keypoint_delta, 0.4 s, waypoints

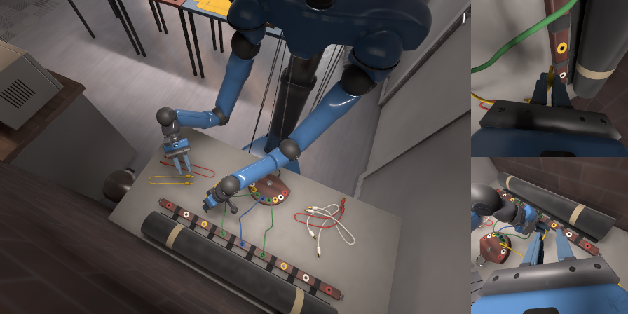R -216 809 327, 27 58 -77, -94 0 -33, 27. L -142 984 217, -49 85 -17, -63 -49 -60, 14. Base. Camera 1080, -1 90 43, 100 1 0

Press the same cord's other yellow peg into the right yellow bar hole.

R500500500 L508501452491497523460476519 B500500500
